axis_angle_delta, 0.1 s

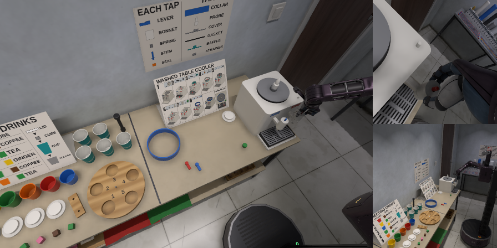R 494 -250 205, -1 17 -98, 1 -98 -17, 29, tips 13 18 104, 20 60 105, 5 60 105, -8 36 47, -18 35 43. Base. Camera 232 517 988, 47 -24 -85, -42 -91 2

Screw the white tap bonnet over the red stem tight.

position: 0.0 0.0 0.1; rotation: 0.89 -0.05 -0.46 0.1; gripper: 3.1; thumb: 0.0 -0.2 0.0; index: 0.0 0.2 0.0; middle: 0.0 0.2 0.0; ring: 0.0 0.0 0.0; little: 0.0 0.0 0.0
base: 0.0 0.0 0.0
